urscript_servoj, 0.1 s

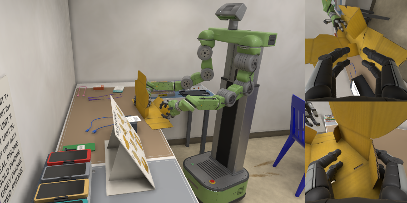R joints 39 -12 61 37 108 -103 28, 566 -280 829, 66 71 -25, 73 -68 1, 72, tips 18 -44 147, 18 44 147, -18 45 146, -18 -44 147. L joints 8 -5 69 37 102 -119 -41, 559 42 894, 10 -87 -49, -5 49 -87, 30, tips 19 23 147, 18 -23 147, -18 -23 147, -18 23 147. Torso joints 614. Base. Camera 1273 1190 1464, -45 -82 -35, -88 47 3
servoj([0.6808, -0.2164, 1.0579, 0.6521, 1.8817, -1.7920, 0.4966]) # right
rq_move(110) # right
set_thumb([0.018, -0.044, 0.147]) # right
set_index([0.018, 0.044, 0.147]) # right
set_middle([-0.018, 0.045, 0.146]) # right
set_ring([-0.018, -0.044, 0.147]) # right
servoj([0.1331, -0.0833, 1.2042, 0.6460, 1.7732, -2.0734, -0.7097]) # left
rq_move(195) # left
set_thumb([0.019, 0.023, 0.147]) # left
set_index([0.018, -0.023, 0.147]) # left
set_middle([-0.018, -0.023, 0.147]) # left
set_ring([-0.018, 0.023, 0.147]) # left
set_torso([0.614])
set_base([0.000, 0.000, 0.0000])

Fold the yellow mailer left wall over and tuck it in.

servoj([0.6723, -0.2265, 1.0318, 0.6624, 1.8462, -1.7638, 0.4259]) # right
rq_move(141) # right
set_thumb([0.018, -0.044, 0.146]) # right
set_index([0.018, 0.035, 0.146]) # right
set_middle([-0.018, 0.041, 0.146]) # right
set_ring([-0.018, -0.041, 0.148]) # right
servoj([0.2458, -0.1277, 1.2424, 0.6410, 1.8176, -2.1921, -0.6919]) # left
set_ring([-0.018, 0.024, 0.147]) # left
set_torso([0.612])
set_base([0.000, 0.000, 0.0002])
